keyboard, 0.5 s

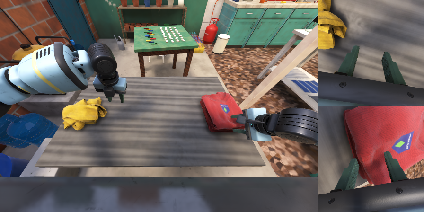R 345 424 231, -4 87 50, -5 -50 87, 50. L -202 374 332, -14 99 9, 99 14 2, 45. Base. Head 0 52. Camera 506, 0 79 61, 100 0 0

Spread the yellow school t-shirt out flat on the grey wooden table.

R> d3 r40 s1 k15 l1
